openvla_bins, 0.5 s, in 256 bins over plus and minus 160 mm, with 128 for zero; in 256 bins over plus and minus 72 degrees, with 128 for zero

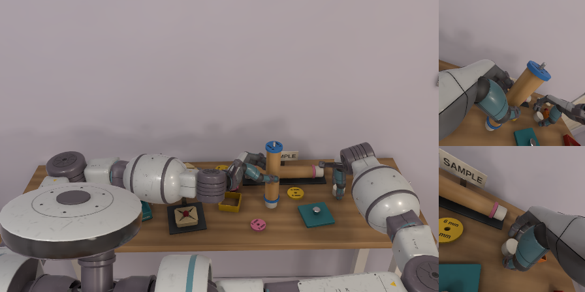R 414 144 1455, 3 80 60, 20 -59 78, 53, tips 21 21 153, 34 95 155, 9 95 154. L 166 85 1352, 90 26 36, 15 59 -79, 36, tips 22 -29 153, 34 -85 154, 9 -86 154. Camera 1015, -3 -81 -59

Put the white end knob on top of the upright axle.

128 128 128 128 128 128 89 128 133 128 128 123 128 128 123 128 128 128 128 128 128 128 46 128 128 128 128 128 128 128 128 128
